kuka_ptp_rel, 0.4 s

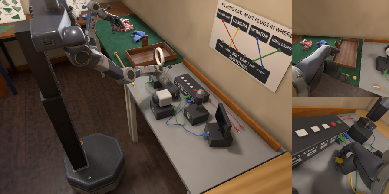R joints -7 49 -40 21 -11 -60 114, 660 -160 20, 22 10 -97, 39 -92 0, 30, tips 15 25 124, 23 69 126, 6 69 126, -10 40 66, -22 40 59. L joints 34 30 0 124 21 -112 25, 441 331 361, 24 -35 -91, -82 -57 0, 96, tips 15 12 123, 21 -106 124, 4 -106 125, -13 -107 122, -28 -104 102. Torso joints 733. Base. Camera 23 -1111 1011, 30 68 -67, 91 -41 -1

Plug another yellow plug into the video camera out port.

R: PTP_REL {A1 1.43, A2 -0.78, A3 0.08, A4 4.29, A5 -0.12, A6 -2.80, A7 -1.44}
R: GRIP(30.1)
